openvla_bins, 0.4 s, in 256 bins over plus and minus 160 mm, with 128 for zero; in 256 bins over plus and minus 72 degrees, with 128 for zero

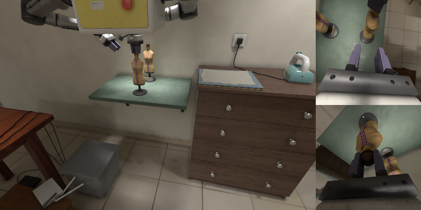R -143 -352 1025, 3 86 52, -78 -31 55, 25. L -281 -388 1058, 70 68 20, -26 51 -82, 35. Base. Camera 1340, -3 -86 -51

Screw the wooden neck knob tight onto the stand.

128 128 128 128 128 128 129 128 128 128 128 128 128 94 128 128 128
